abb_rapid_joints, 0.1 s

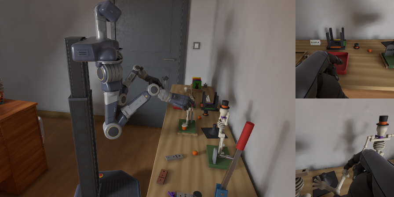R joints 54 6 -66 123 -16 -64 67, 514 -166 202, 60 37 -71, 70 -67 25, 40, tips 14 8 124, 15 81 125, 6 45 63, -10 43 56, -22 42 51. L joints 24 8 28 115 54 -101 -16, 397 288 156, 19 -57 -80, -98 -9 -17, 72, tips 15 12 123, 15 -105 124, 6 -44 74, -10 -40 66, -22 -39 59. Torso joints 600. Base. Camera 160 -1208 648, 10 93 -35, 99 -11 1
T_ROB_R: MoveAbsJ [53.8,6.2,-65.7,123.0,-16.0,-63.7,67.0], vmax, fine, tool0;
T_ROB_R: g_MoveTo 39.6;
T_ROB_R: Set_thumb [13.9,8.4,124.1];
T_ROB_R: Set_index [15.1,81.3,125.3];
T_ROB_R: Set_middle [6.3,44.7,62.9];
T_ROB_R: Set_ring [-10.1,43.4,55.6];
T_ROB_R: Set_little [-21.9,41.6,50.9];
T_ROB_L: MoveAbsJ [24.2,7.5,28.0,114.6,54.4,-100.8,-16.4], vmax, fine, tool0;
T_ROB_L: g_MoveTo 71.7;
T_ROB_L: Set_thumb [15.5,12.2,123.0];
T_ROB_L: Set_index [15.4,-105.3,123.9];
T_ROB_L: Set_middle [6.2,-43.7,74.0];
T_ROB_L: Set_ring [-9.6,-40.3,65.6];
T_ROB_L: Set_little [-21.5,-39.3,59.4];
Set_torso [600.2];
Set_base [0.0,0.0,0.0];

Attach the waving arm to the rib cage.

T_ROB_R: MoveAbsJ [53.7,6.3,-65.7,123.0,-16.1,-63.7,67.2], vmax, fine, tool0;
T_ROB_R: g_MoveTo 24.3;
T_ROB_R: Set_thumb [15.0,19.0,124.3];
T_ROB_R: Set_index [15.6,71.6,125.2];
T_ROB_R: Set_middle [6.3,44.8,62.8];
T_ROB_R: Set_ring [-10.3,43.7,55.4];
T_ROB_R: Set_little [-21.1,40.7,51.6];
T_ROB_L: MoveAbsJ [24.2,7.5,28.0,114.5,54.4,-100.9,-16.4], vmax, fine, tool0;
T_ROB_L: Set_thumb [15.4,12.3,123.3];
T_ROB_L: Set_index [15.5,-104.6,124.1];
T_ROB_L: Set_middle [6.2,-43.8,73.5];
T_ROB_L: Set_ring [-10.1,-39.9,65.5];
T_ROB_L: Set_little [-21.6,-39.3,58.8];
Set_base [1.4,48.6,-4.6];
